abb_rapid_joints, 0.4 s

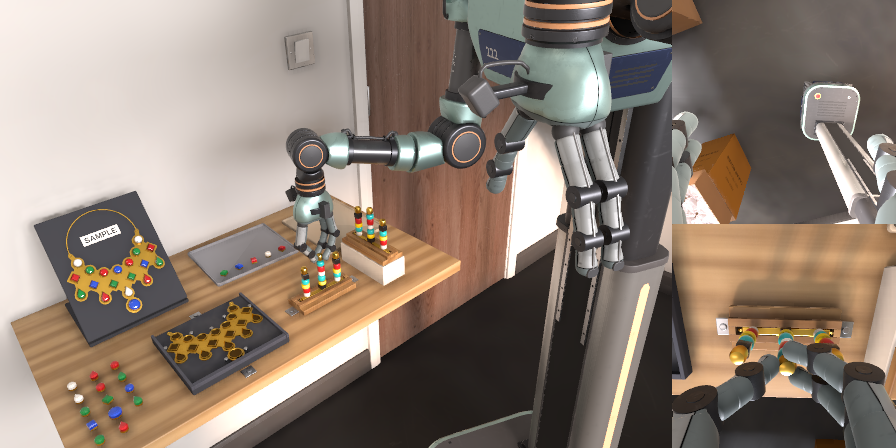R joints 1 -2 102 -2 -103 154, 423 -223 111, 0 1 -100, -90 -44 0, 4, tips 0 -12 145, 12 7 146, -12 11 147. L joints 16 99 128 -73 97 -52, 349 385 495, 0 0 -100, 0 -100 0, 126, tips 0 75 145, 12 -74 147, -12 -74 147. Torso joints 896. Base. Camera 630 745 739, -22 -84 -49, -95 29 -8
T_ROB_R: MoveAbsJ [1.1,-2.4,101.5,-2.1,-102.5,153.8], vmax, fine, tool0;
T_ROB_R: g_MoveTo 3.7;
T_ROB_R: Set_thumb [0.0,-11.7,145.4];
T_ROB_R: Set_index [11.5,7.2,146.5];
T_ROB_R: Set_middle [-11.5,10.8,146.9];
T_ROB_L: MoveAbsJ [16.2,99.2,128.5,-72.7,97.1,-51.7], vmax, fine, tool0;
T_ROB_L: g_MoveTo 126.1;
T_ROB_L: Set_thumb [0.0,75.1,145.4];
T_ROB_L: Set_index [11.5,-74.1,146.5];
T_ROB_L: Set_middle [-11.5,-74.1,146.5];
Set_torso [896.2];
Set_base [0.0,0.0,0.0];

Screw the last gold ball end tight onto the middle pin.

T_ROB_R: MoveAbsJ [1.1,-2.4,101.6,-2.2,-102.5,168.4], vmax, fine, tool0;
T_ROB_R: g_MoveTo 0.0;
T_ROB_R: Set_thumb [0.0,-7.1,143.1];
T_ROB_R: Set_index [11.5,4.9,145.5];
T_ROB_R: Set_middle [-11.5,5.5,145.0];
T_ROB_L: MoveAbsJ [16.3,99.1,128.5,-72.8,97.2,-51.7], vmax, fine, tool0;
Set_base [0.1,0.0,0.0];
